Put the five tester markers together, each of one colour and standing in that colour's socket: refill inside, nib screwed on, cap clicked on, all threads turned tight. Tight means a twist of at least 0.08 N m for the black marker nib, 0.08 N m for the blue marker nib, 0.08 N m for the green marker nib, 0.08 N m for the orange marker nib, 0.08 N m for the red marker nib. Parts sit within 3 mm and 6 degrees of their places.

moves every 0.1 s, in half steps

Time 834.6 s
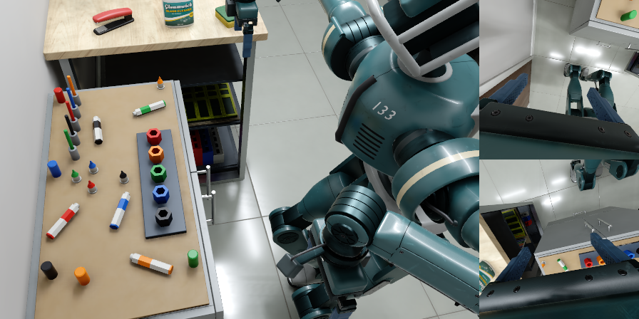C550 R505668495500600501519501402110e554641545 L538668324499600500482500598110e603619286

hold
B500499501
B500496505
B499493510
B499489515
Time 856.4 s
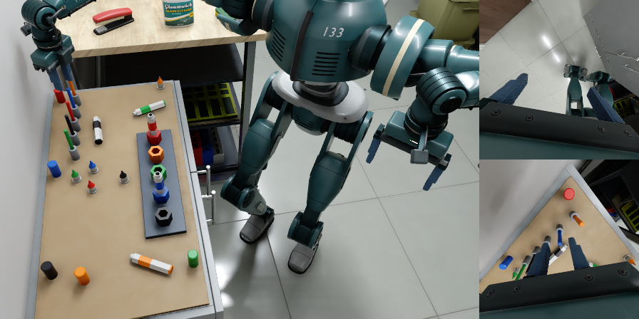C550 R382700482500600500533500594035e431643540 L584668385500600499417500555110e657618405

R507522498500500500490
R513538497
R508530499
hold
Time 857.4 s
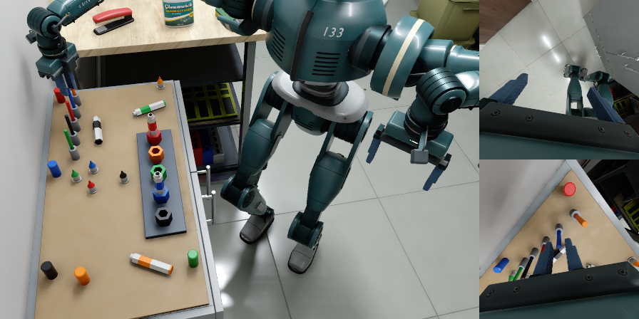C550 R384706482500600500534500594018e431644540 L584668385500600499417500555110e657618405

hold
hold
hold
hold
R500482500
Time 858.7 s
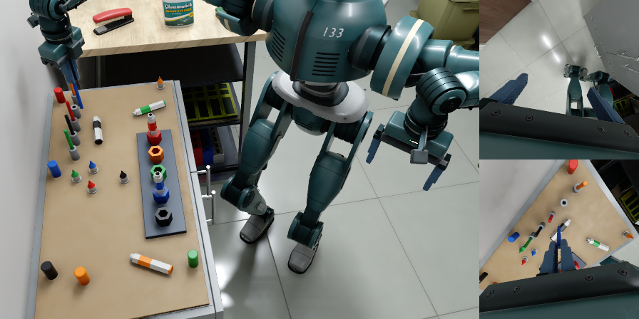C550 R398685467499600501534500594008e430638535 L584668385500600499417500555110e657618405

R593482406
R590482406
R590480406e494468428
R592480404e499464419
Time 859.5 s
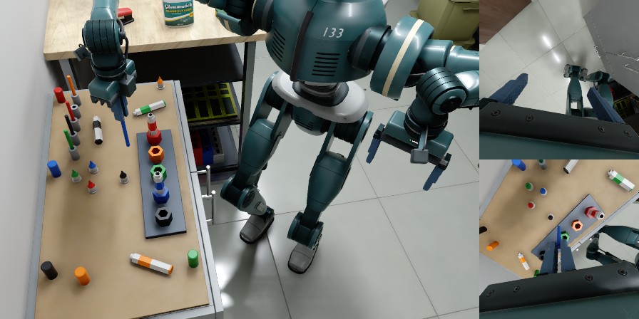C550 R439676426499600501533499594008e430625500 L584668385500600499417500555110e657618405

R590480406
R575488422
R552502447
R527510470
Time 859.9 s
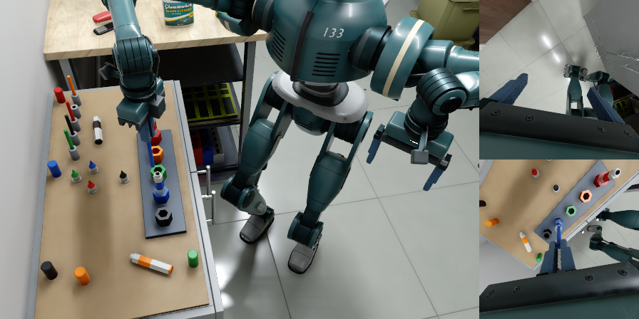C550 R455673410500600501533499594008e437622482 L584668385500600499417500555110e657618405

R509506489
R501502498
hold
hold
hold
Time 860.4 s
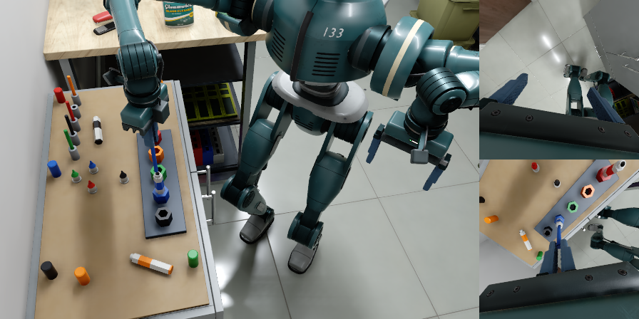C550 R457675408500600501533500594008e438622480 L584668385500600499417500555110e657618405

R502504501498500499500
R502506501
R500510500
R500512500
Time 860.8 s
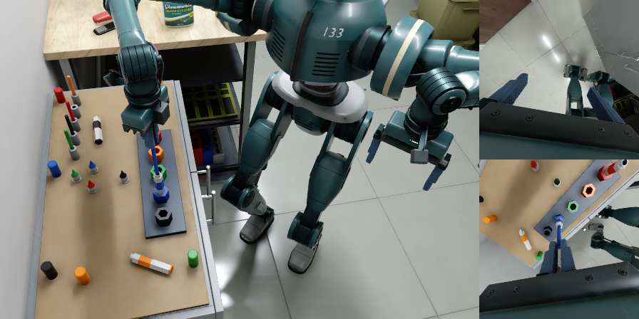C550 R457676408500600500533500594008e437623481 L584668385500600499417500555110e657618405

R500512500
R500510500
R500510500
hold
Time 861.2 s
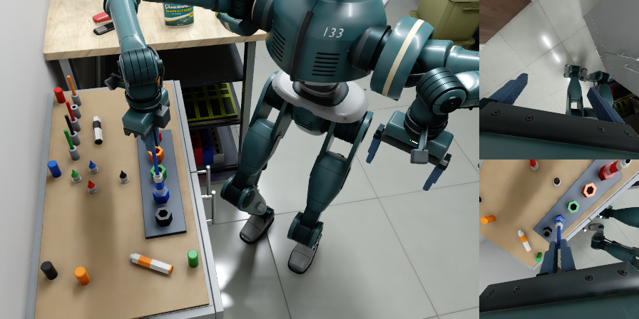C550 R457679408500600500533500594008e437624481 L584668385500600499417500555110e657618405

hold
hold
R499534502
R499572502
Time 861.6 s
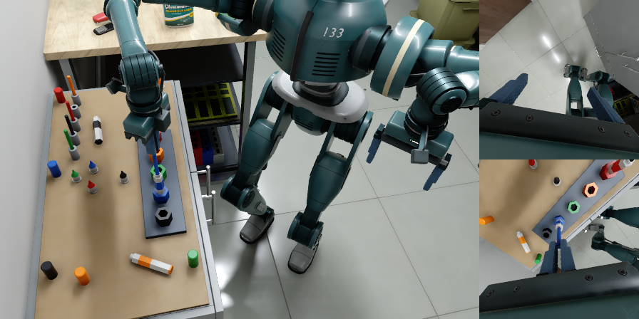C550 R457684408500600500533500594008e436625481 L584668385500600499417500555110e657618405

R500592500
R503590500e495532493
R502568501
R500542500
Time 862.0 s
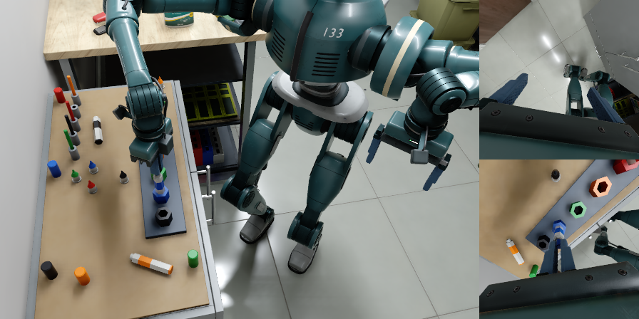C550 R457700408501600500533500594008e435632479 L584668385500600499417500555110e657618405

R500520500
hold
hold
R500500500500500500517
hold
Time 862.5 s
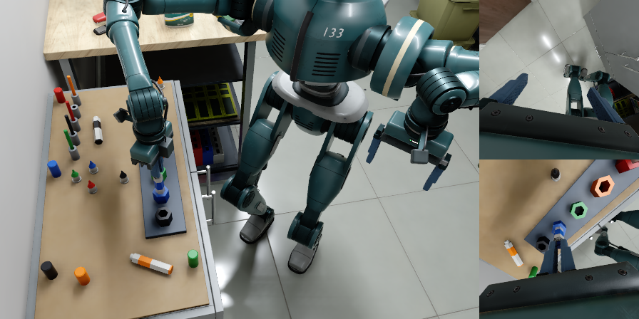C550 R457702408500600500533500594011e435633479 L584668385500600499417500555110e657618405

hold
hold
hold
hold
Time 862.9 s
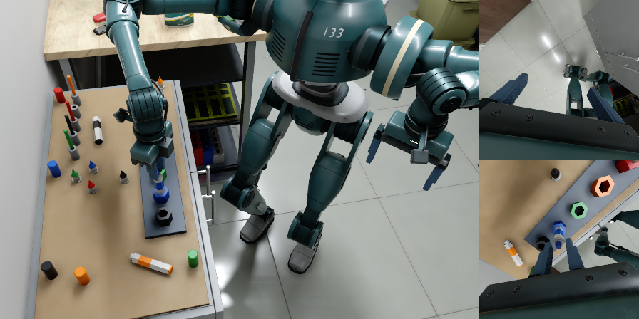C550 R457702408500600500533500594025e435633479 L584668385500600499417500555110e657618405

R500484500
R500454500500502500500
R487446510500506500500
R465462530500510500500
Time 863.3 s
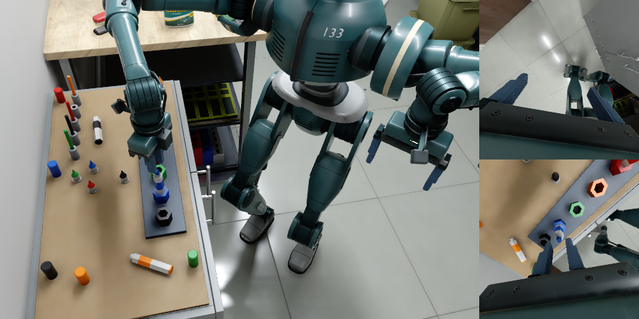C550 R456694409500600500535500594025e435630481 L584668385500600499417500555110e657618405

R441484553500514500500
R420498569500516500500
R410506578500518500500
R408508580501520498500
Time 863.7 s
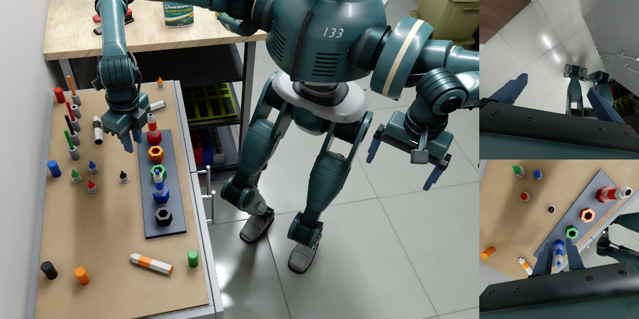C550 R439693423500600499546500589025e429631498 L584668385500600499417500555110e657619405

R408508580503518500500e488510581
R407508581502518501500e493506577
R408508580500520500500
R405508580500520500500
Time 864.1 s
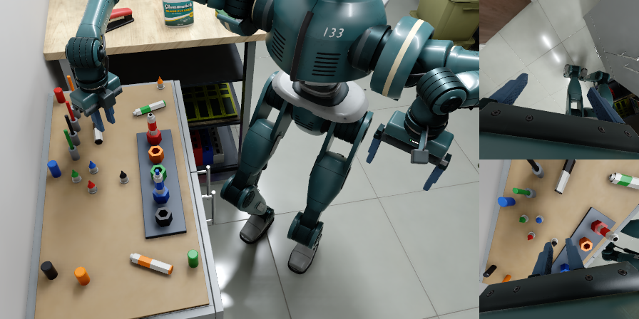C550 R419694440501600500559500581025e427634515 L584668385500600499417500555110e657618405

R408508580502518501500
R408508580502518501500
R408508580502518501500
R408508580502518501500
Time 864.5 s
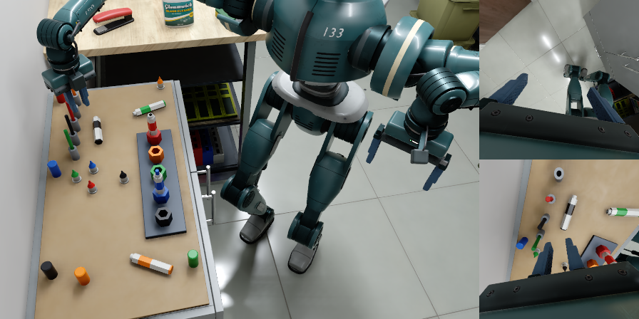C550 R398696458501600500570500572025e428638527 L584668385500600499417500555110e657618405

R424512564500516503500
R448520545499512502500
R472520524
R491510508502502501500
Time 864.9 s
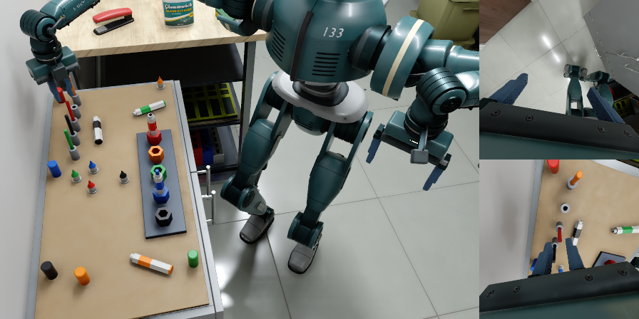C550 R387699468501600499576500565025e429641531 L584668385500600499417500555110e657618405

R498502499
hold
hold
hold
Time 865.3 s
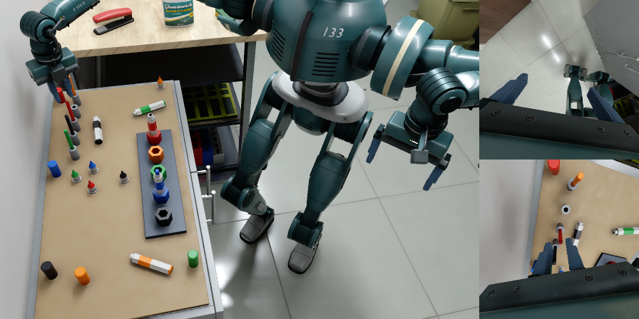C550 R386700469500600500576500565025e429641531 L584668385500600499417500555110e657618405

R503522500
R507540501
R504530501
hold
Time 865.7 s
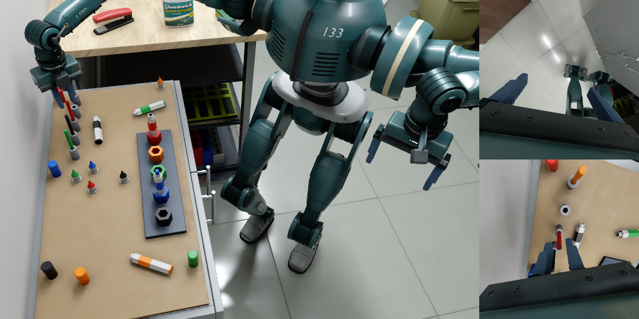C550 R387706469500600500576500565025e429642531 L584668385500600499417500555110e657618405

R501500498
hold
R500500500500500500475
hold
hold
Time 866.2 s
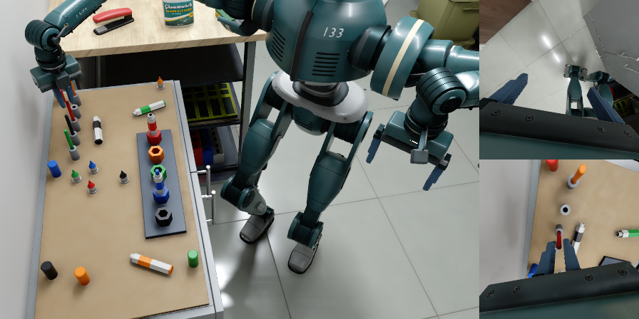C550 R387706469500600500576500565012e429642531 L584668385500600499417500555110e657618405

hold
hold
hold
R500494500
R500464500e502486501
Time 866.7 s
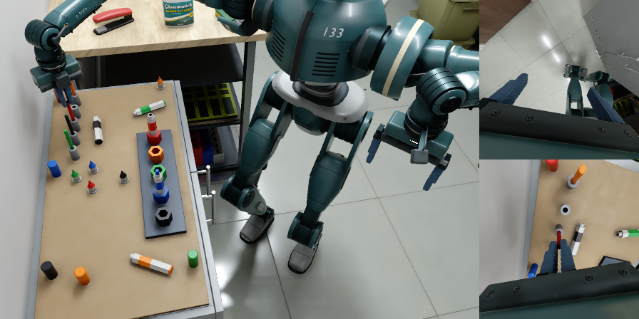C550 R387705469500600500576500565008e429642531 L584668385500600499417500555110e657618405

R500430500e502478501
R501408498500498500500
R508402496500496500500
R542426490500492500500
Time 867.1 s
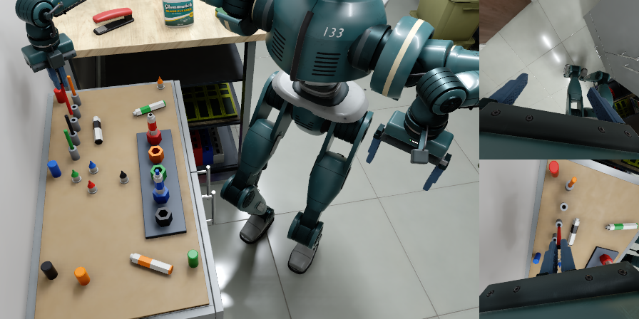C550 R388687468500600500575500566008e429637532 L584668385500600499417500555110e657618405

R581452484501490498500
R607470480501488498500
R624476475501484498500
R633476474500484497500
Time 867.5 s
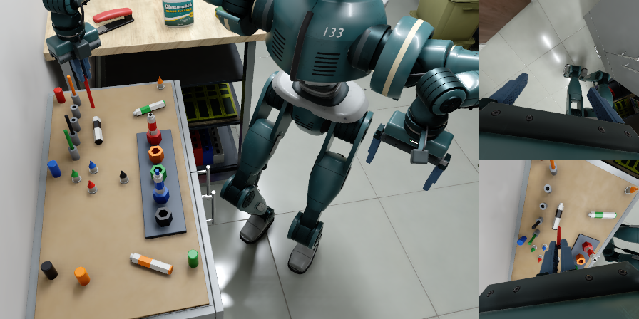C550 R409678464499600500568500573008e430637535 L584668385500600499417500555110e657618405

R635476474500484497500e501486498
R633478474500484497500e500474484
R626482476500484497500
R595496482500488497500
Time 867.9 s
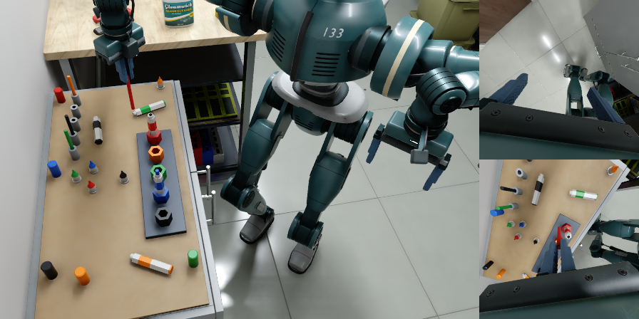C550 R434674460499600500560500580008e430633533 L584668385500600499417500555110e657618405

R561508488
R531508494500498497500
R510504498
hold
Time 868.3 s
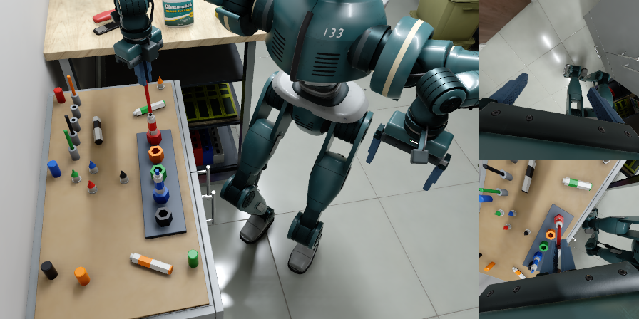C550 R446675458500600500557500582008e430632531 L584668385500600499417500555110e657618405

hold
hold
R500502500502500501500
R499506502
R499508502
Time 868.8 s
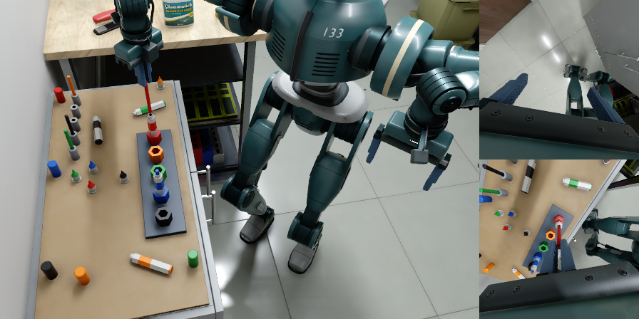C550 R445675458499600501557500582008e430632530 L584668385500600499417500555110e657618405

R500510500
R500512500
R500512500
R500512500
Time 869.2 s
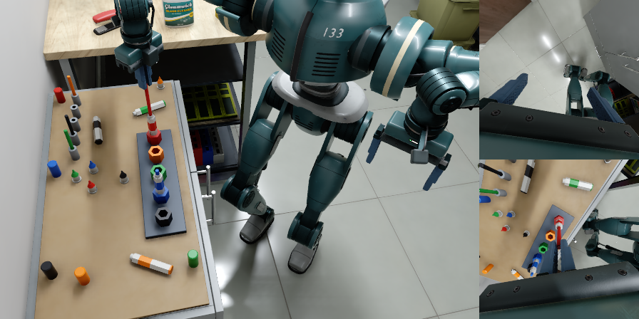C550 R445678458499600501557500582008e430632531 L584668385500600499417500555110e657619405

hold
R500502500
hold
hold
R500536500
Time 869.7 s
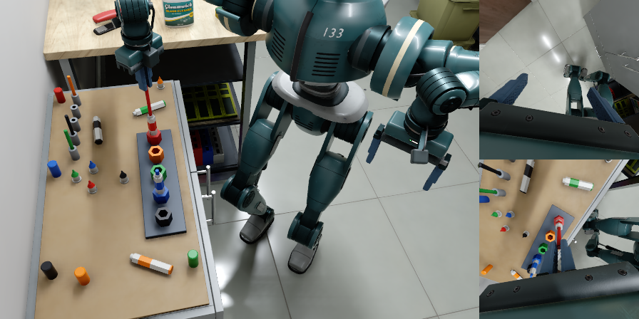C550 R445679458499600501557500582008e430633531 L584668385500600499417500555110e657619405

R500572500
R499590502
R500588500
R502568501
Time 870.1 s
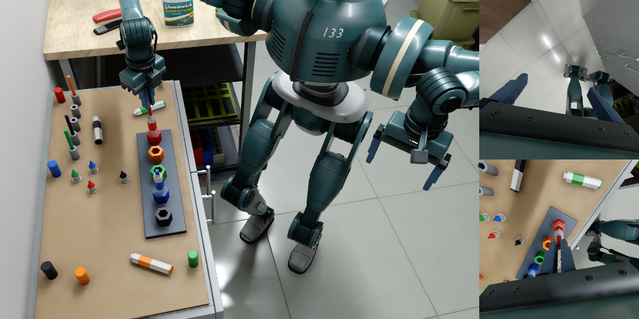C550 R445696458500600501557499582008e429638531 L584668385500600499417500555110e657619405

R500542500
R500520500e500498497
hold
hold
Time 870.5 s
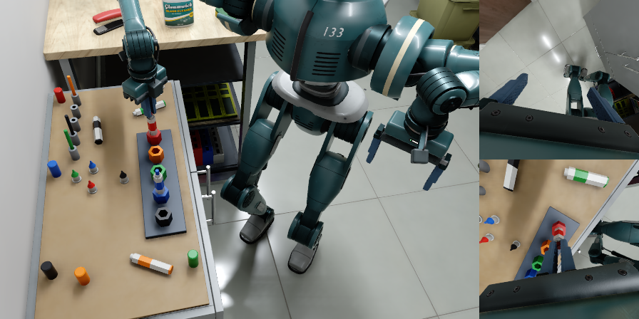C550 R445702458499600501557500582008e429638530 L584668385500600499417500555110e657618405

hold
R500502500500500500531
hold
hold
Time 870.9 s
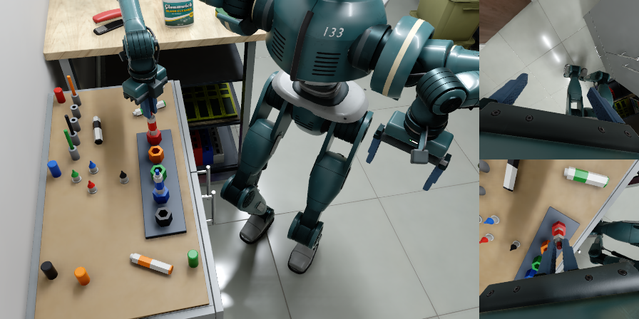C550 R445702458499600501557500582017e429639530 L584668385500600499417500555110e657618405

hold
R500498500
hold
R500496500
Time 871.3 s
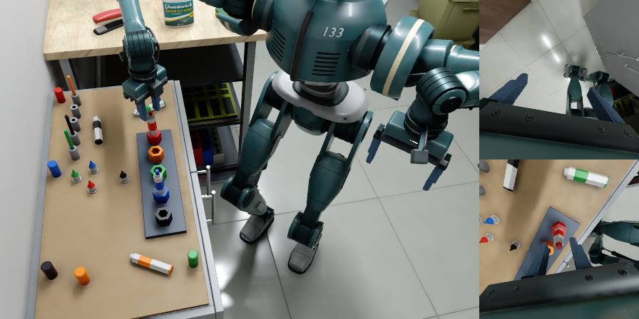C550 R445702458499600501557500582039e429639530 L584668385500600499417500555110e657618405

R500476500500496500500
R500456500498488499500
R500450500498480499500
R498456499500476500500
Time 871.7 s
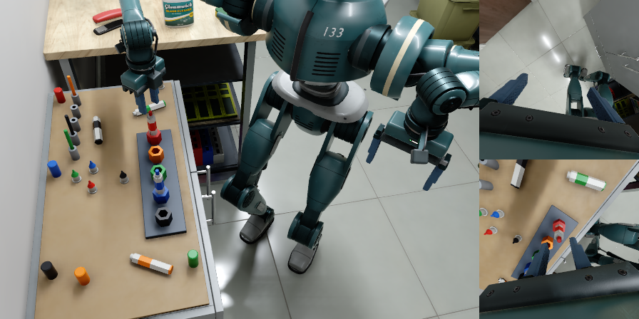C550 R445694458500600500549500587039e429637532 L584668385500600499417500555110e657618405

R500476500500482500500
hold
R500500500
hold
hold
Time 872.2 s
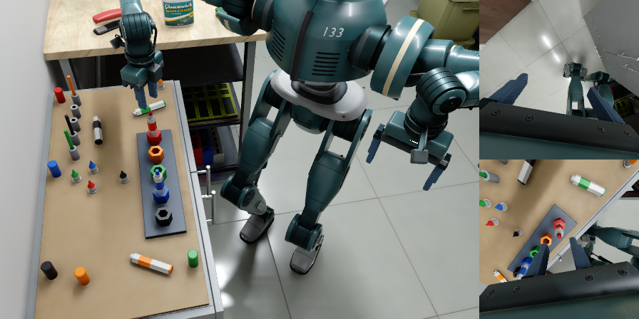C550 R445691458500600500542500591039e429637532 L584668385500600499417500555110e657618405

B503503498
B507509494
B511515490
B516521486
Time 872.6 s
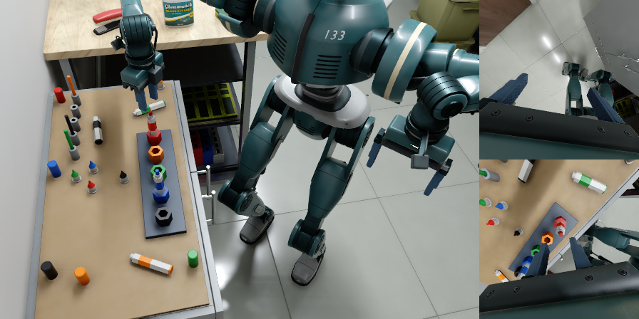C550 R446691456500600500544500590039e431637530 L584668380500600499417500556110e657618399

B520526482
B523529480
B525532478
B526533477
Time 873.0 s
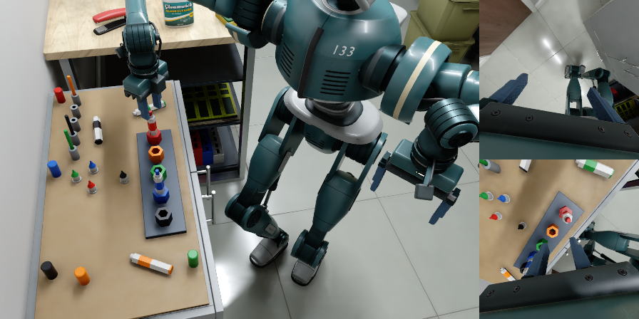C550 R449691447500600500549500587039e439637522 L582668364500600499421500561110e656618379

B527534476
B526533477
B525531479
B522528481
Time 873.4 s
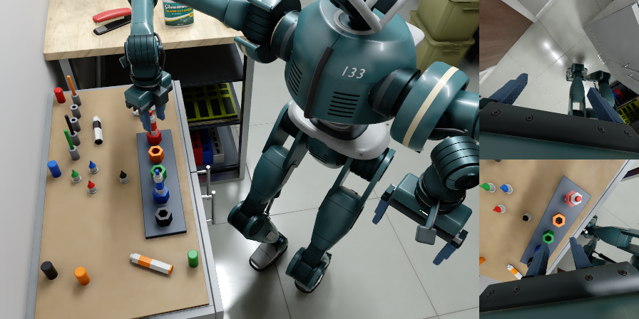C550 R452691437500600500555500583039e447637513 L579668344500600499426500567110e653618354

B519524483
B515519486
B511514490
B506508495
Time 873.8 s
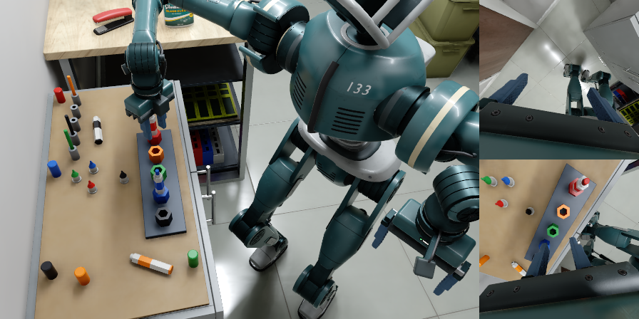C550 R453691431500600500559500581039e451637507 L576668333500600499429500570110e651618339

hold
hold
hold
hold
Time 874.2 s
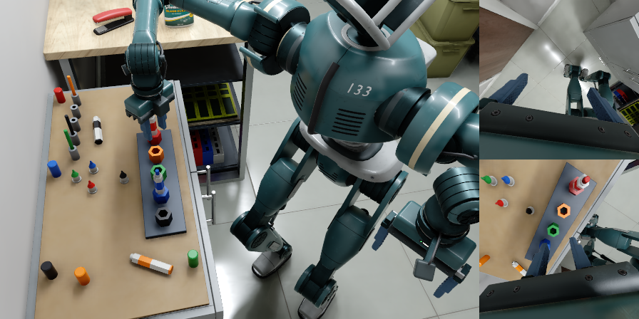C550 R453691431500600500559500581039e452637506 L576668332500600499429500570110e651618338

hold
R494496515502490496500
R485494535505476491500
R470508563507462483500
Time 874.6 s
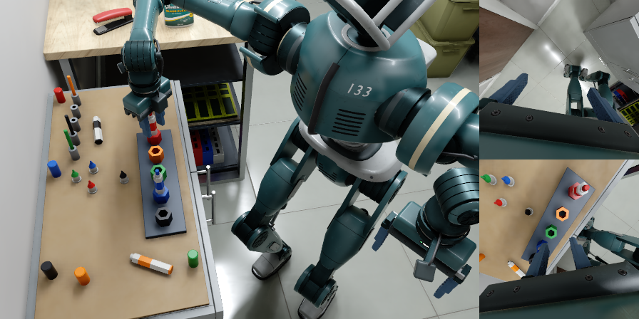C550 R452690434503600502552497586039e453638509 L576668332500600499429500570110e651618338

R460526587507450479500
R455534601506444476500
R453536604505442473500
R453534604502444471500
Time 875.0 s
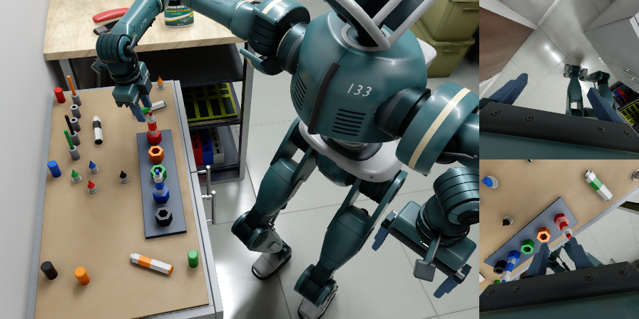C550 R442697455519598511513487598039e459644519 L576668332499600499429500570110e651618338

R453534604500444470500
R453534604498444470500
R453536600497446469500
R462548582495452472500
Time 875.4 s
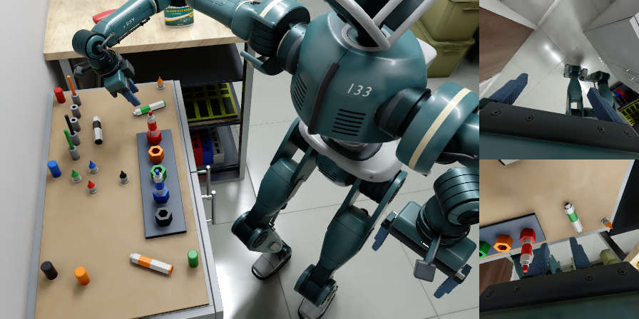C550 R432705477536591520470491595039e462647523 L576668332499600499429500570110e651618338

R474562556494462477500
R487566529495474484500
R495560509498486492500
R500534500
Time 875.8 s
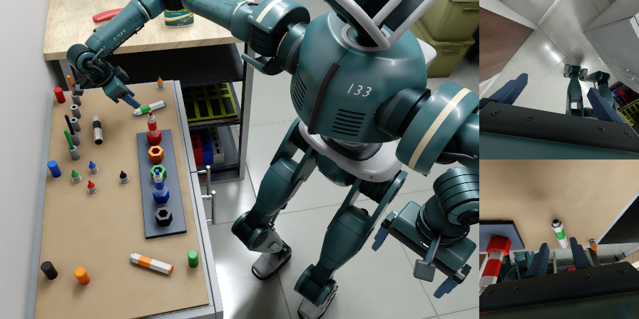C550 R428718485544586525450500587039e459647519 L575668332500600499429500570110e651618338

hold
hold
hold
hold
R500500500
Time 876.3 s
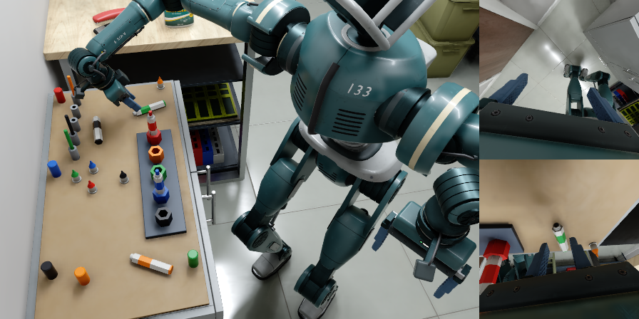C550 R428720485543587525450500587039e458647519 L576668332500600499429500570110e651618338

R505512503500498500500
R513532509
R517544514500498500500
R519544515
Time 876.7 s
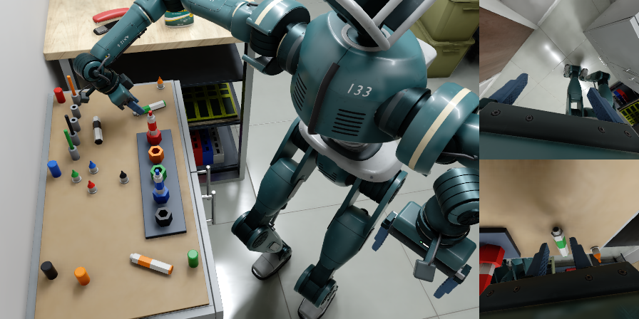C550 R431725487543587526449500586039e459648519 L576668332500600499429500570110e651618338

R515532510
R507514504
hold
hold
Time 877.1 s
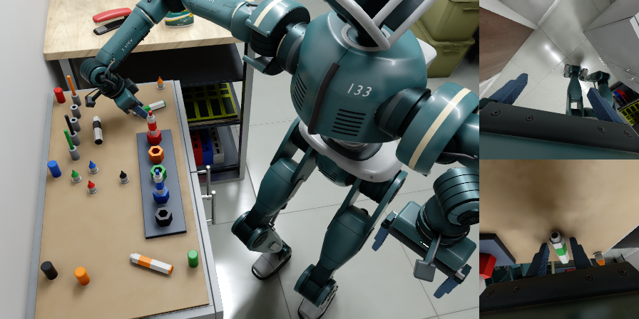C550 R433730488543587526449500586039e459649520 L576668332500600499429500570110e651618338

R500498500500500500461
hold
hold
hold
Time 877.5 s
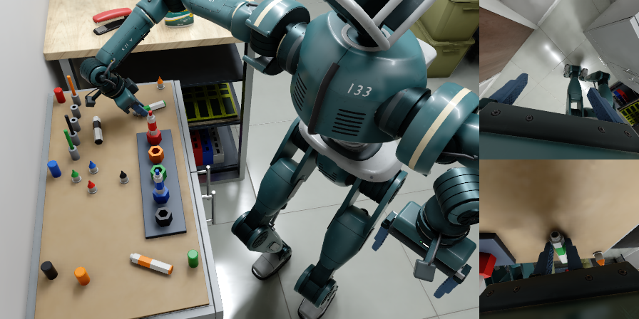C550 R433729488543587526449500586022e459649520 L576668332500600499429500570110e651618338

hold
hold
R499498497498498499500
R499482493492492493500
R499464481483482489500
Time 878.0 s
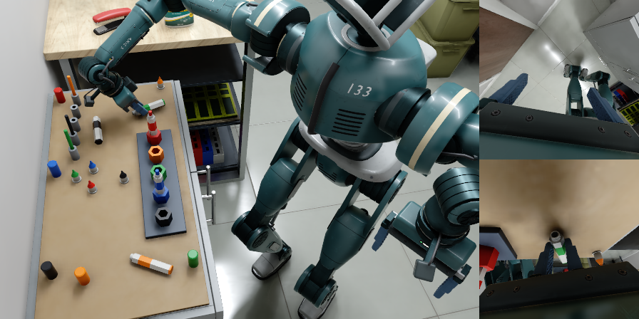C550 R432727487544586524445505583022e459648520 L576668332500600499429500570110e651618338

R499458456468464480500
R497460430452446472500
R494460415440438468500
R495460413435438469500e468492451
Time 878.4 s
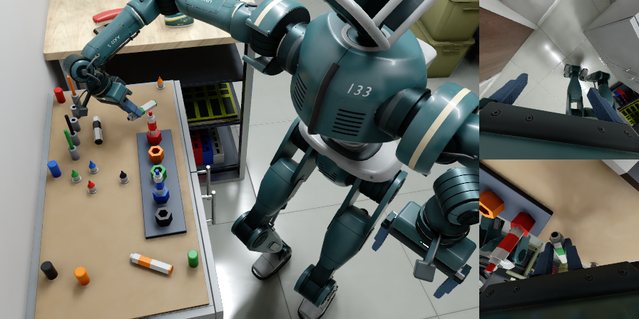C550 R432717471555582511423545545022e455648514 L576668332500600499429500570110e651618338

R495460413430440474500e469492452
R493460412428442477500e474498447
R493460412426442481500e475502446
R496458411424442484500
